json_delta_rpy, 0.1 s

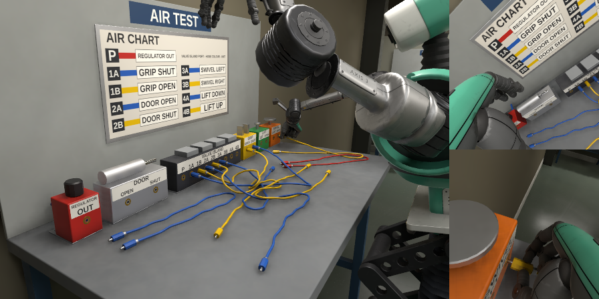R 672 -520 31, 43 1 -90, -2 -100 -2, 1, tips 18 35 106, 18 57 107, 6 45 62, -10 42 56, -22 42 51. L 470 239 487, 0 0 -100, -100 0 0, 96, tips 15 12 123, 21 -106 124, 4 -106 125, -13 -107 122, -28 -104 102. Base. Camera 34 909 404, 54 -80 -27, -83 -56 0

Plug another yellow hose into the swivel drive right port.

{"right": {"grip": 0.00}}
